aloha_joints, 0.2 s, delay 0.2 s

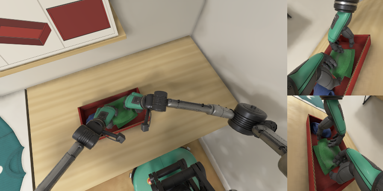R joints 52 19 -63 96 37 -63 17, 494 79 35, 3 2 -100, 68 73 4, 30, tips 15 24 124, 20 69 125, 4 69 125, -12 70 122, -28 71 109. L joints 81 67 -95 116 59 -41 26, 479 184 45, -1 1 -100, -84 55 2, 38, tips 15 -20 124, 21 -73 125, 4 -74 125, -13 -74 122, -28 -76 109. Torso joints 240. Base. Camera 300 103 676, 35 -14 -93, -38 -93 0
[1.416, 1.168, -1.659, 2.017, 1.037, -0.718, 0.461, 0.40, 0.015, -0.020, 0.124, 0.021, -0.073, 0.125, 0.004, -0.074, 0.125, -0.013, -0.074, 0.122, -0.028, -0.076, 0.109, 0.908, 0.331, -1.094, 1.676, 0.645, -1.100, 0.294, 0.31, 0.015, 0.024, 0.124, 0.020, 0.069, 0.125, 0.004, 0.069, 0.125, -0.012, 0.070, 0.122, -0.028, 0.071, 0.109, 0.240, 0.000, 0.000, 0.000]

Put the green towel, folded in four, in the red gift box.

[1.406, 1.168, -1.651, 2.025, 0.993, -0.718, 0.521, 0.40, 0.015, -0.020, 0.124, 0.021, -0.073, 0.125, 0.004, -0.074, 0.125, -0.012, -0.074, 0.122, -0.027, -0.076, 0.110, 0.912, 0.331, -1.091, 1.680, 0.649, -1.107, 0.294, 0.31, 0.015, 0.024, 0.124, 0.021, 0.069, 0.126, 0.003, 0.069, 0.126, -0.013, 0.070, 0.122, -0.028, 0.071, 0.109, 0.240, 0.000, 0.000, 0.000]
